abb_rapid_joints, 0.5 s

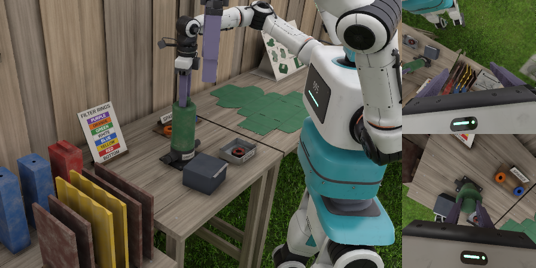R joints 117 48 -115 90 -72 86 49, 501 -294 244, 0 0 -100, -21 -98 0, 41. L joints 154 17 -138 50 -33 115 -160, 448 240 573, 0 0 -100, 0 100 0, 128. Torso joints 400. Base. Camera 477 962 822, -3 -87 -49, -100 0 6
T_ROB_R: MoveAbsJ [116.9,48.3,-114.6,89.8,-72.4,86.3,49.4], vmax, fine, tool0;
T_ROB_R: g_MoveTo 40.9;
T_ROB_L: MoveAbsJ [153.9,17.0,-138.2,50.3,-32.8,115.5,-160.4], vmax, fine, tool0;
T_ROB_L: g_MoveTo 128.0;
Set_torso [399.6];
Set_base [0.0,0.0,0.0];

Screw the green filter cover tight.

T_ROB_R: MoveAbsJ [117.6,48.0,-115.7,90.0,-72.0,85.8,74.8], vmax, fine, tool0;
T_ROB_R: g_MoveTo 31.1;
